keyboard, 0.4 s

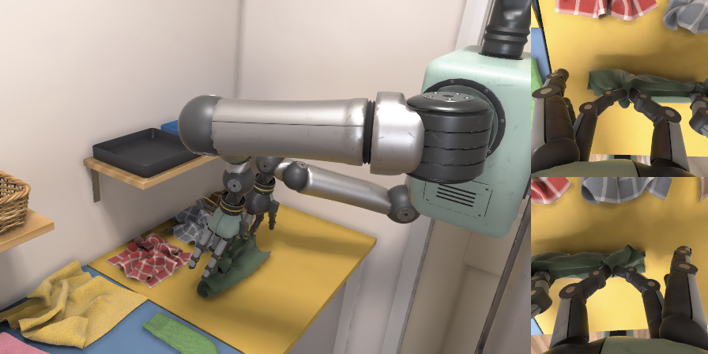R 11 657 1089, -15 98 11, 55 0 84, 0, tips 0 -20 145, 23 84 143, 0 -2 144, -23 78 145. L -65 658 971, -16 98 11, 54 -1 84, 0, tips 0 21 144, 23 -78 145, 0 4 143, -23 -84 143. Base. Camera 1549, 3 41 91, 100 -8 0

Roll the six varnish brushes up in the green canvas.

R> a18 f9 w13 k1 l1 L> a18 f10 w15 k1 l2
